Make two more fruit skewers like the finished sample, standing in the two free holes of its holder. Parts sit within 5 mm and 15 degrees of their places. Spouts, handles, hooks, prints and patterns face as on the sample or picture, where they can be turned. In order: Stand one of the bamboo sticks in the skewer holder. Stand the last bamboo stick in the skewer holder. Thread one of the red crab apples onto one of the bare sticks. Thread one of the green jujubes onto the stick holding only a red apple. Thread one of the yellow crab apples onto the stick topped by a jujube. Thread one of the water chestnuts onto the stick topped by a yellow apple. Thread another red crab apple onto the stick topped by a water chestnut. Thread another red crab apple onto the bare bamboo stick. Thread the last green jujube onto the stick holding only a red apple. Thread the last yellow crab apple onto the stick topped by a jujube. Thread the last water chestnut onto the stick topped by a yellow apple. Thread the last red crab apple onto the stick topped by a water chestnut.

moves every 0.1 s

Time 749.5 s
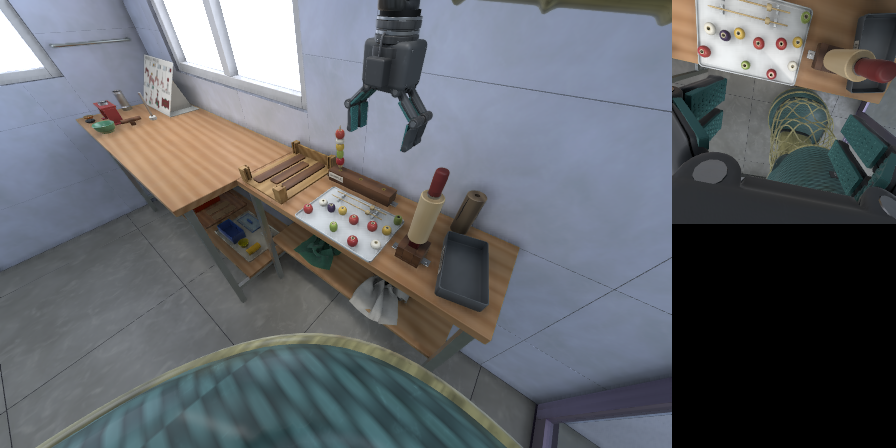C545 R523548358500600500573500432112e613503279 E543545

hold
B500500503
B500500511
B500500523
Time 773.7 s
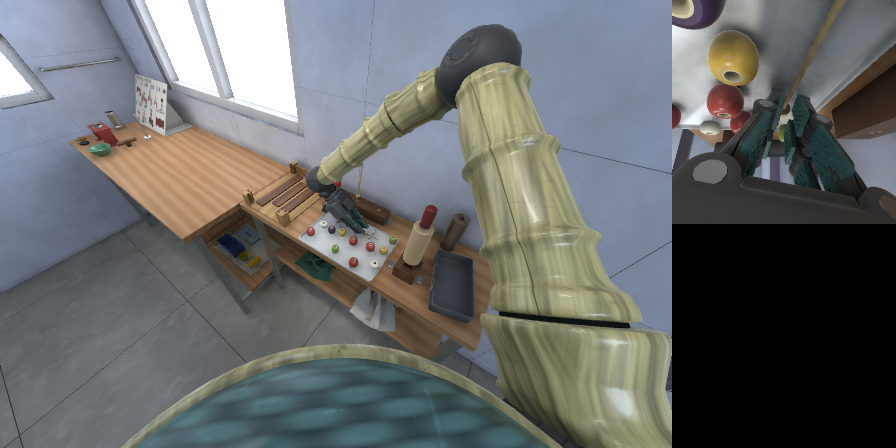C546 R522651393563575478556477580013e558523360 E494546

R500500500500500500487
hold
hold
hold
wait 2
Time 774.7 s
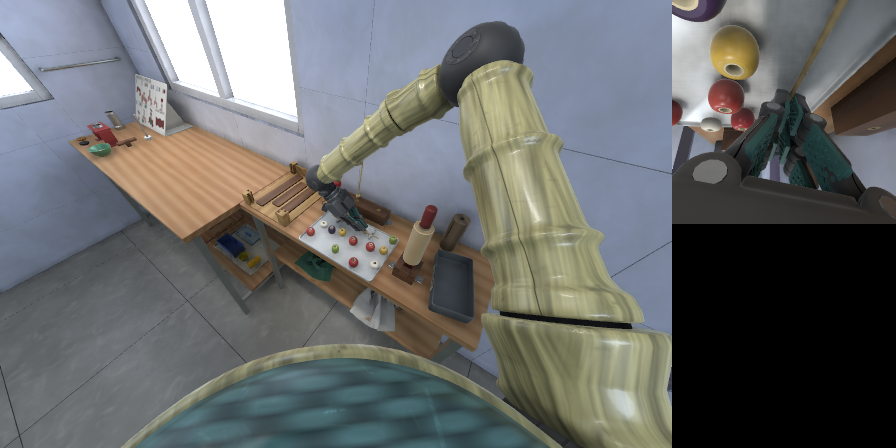C546 R522649393563575478556477580003e559521359 E494546

R500481499503502501500
R500481498506504501500e505480490
R499481498510507502500
R499481496514509504500
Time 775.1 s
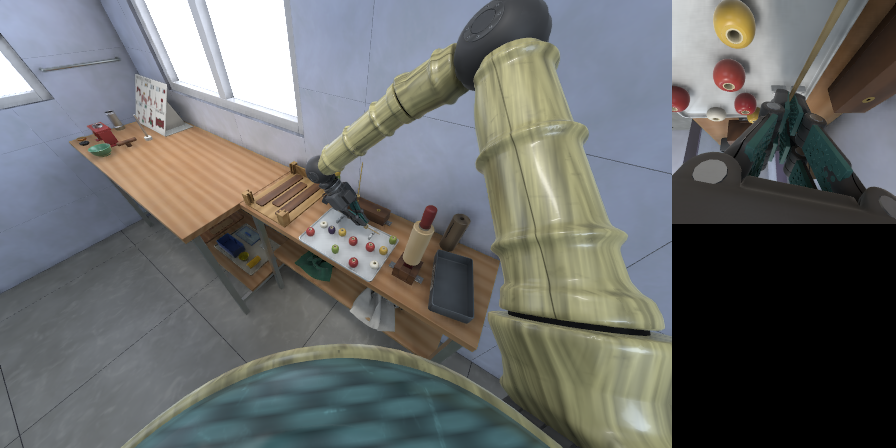C546 R522641392560578481561471574003e561513355 E494546

R502481496515510505500
R502481495515510505500
R501482496515510504500
R501482496515510504500
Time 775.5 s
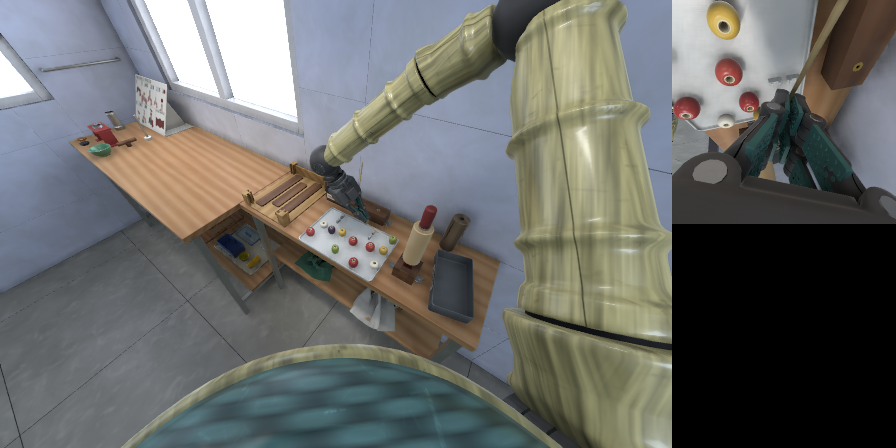C546 R523633391552585492573460555003e567502348 E494546

R502482495515510504500e507473478
R503483495516510504500
R501484496516510504500
R500486496515510505500
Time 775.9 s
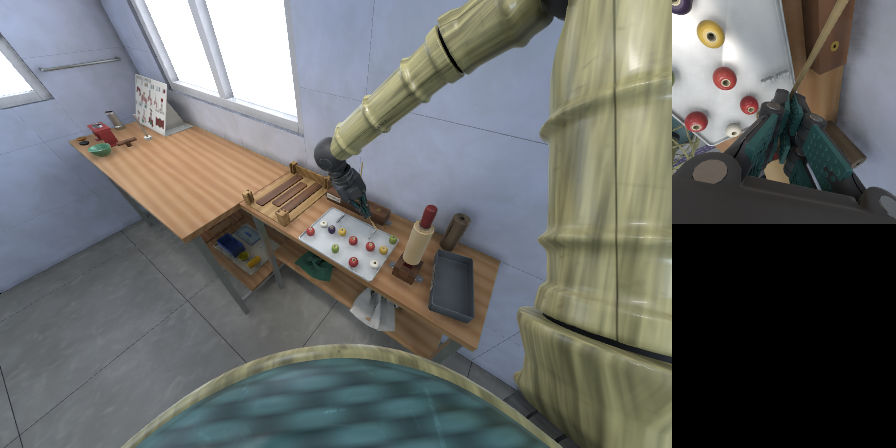C546 R523625389546589506583455533003e570490338 E494546

R501489497515510505500
R502491498515510504500
R502494499515509504500
R503498502515509504500e489484486
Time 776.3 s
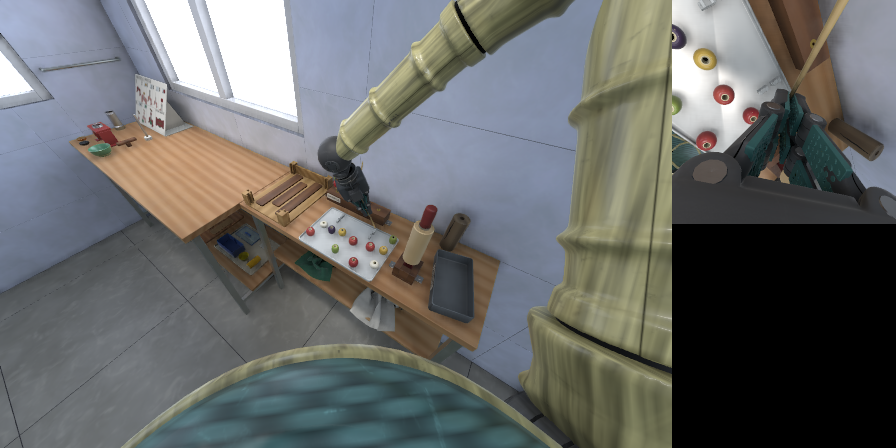C546 R524621388542589519589456510003e570482331 E494546

R507500506516510504500
R509501510516510505500
R512502514516510505500
R514503517516510504500
